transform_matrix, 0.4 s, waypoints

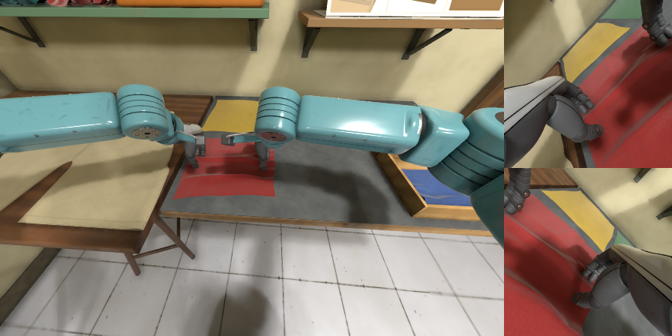R 615 0 15, -1 0 -100, 100 0 -1, 34, tips 15 22 125, 21 71 125, 4 71 125. L 612 186 15, 0 0 -100, -100 0 0, 34, tips 15 -22 125, 21 -71 126, 4 -71 125. Base. Head 4 46. Camera 259 6 353, 69 5 -72, 7 -100 0
right matrix: 0.000 1.000 -0.007 0.615 1.000 0.000 0.005 0.000 0.005 -0.007 -1.000 0.015; gripper: 0.034; thumb: 0.015 0.022 0.125; index: 0.021 0.071 0.125; middle: 0.004 0.071 0.125
left matrix: 0.002 -1.000 0.001 0.612 -1.000 -0.002 -0.002 0.186 0.002 -0.001 -1.000 0.015; gripper: 0.034; thumb: 0.015 -0.022 0.125; index: 0.021 -0.071 0.126; middle: 0.004 -0.071 0.125
base: 0.000 0.000 0.000
head: 0.071 0.804

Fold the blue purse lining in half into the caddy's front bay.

right matrix: -0.001 1.000 -0.001 0.615 1.000 0.001 0.005 -0.001 0.005 -0.001 -1.000 0.011; gripper: 0.027; thumb: 0.015 0.028 0.125; index: 0.021 0.066 0.125; middle: 0.004 0.067 0.125
left matrix: 0.003 -1.000 0.001 0.611 -1.000 -0.003 -0.002 0.186 0.002 -0.001 -1.000 0.012; gripper: 0.026; thumb: 0.015 -0.028 0.125; index: 0.021 -0.065 0.126; middle: 0.004 -0.067 0.125
head: 0.070 0.804
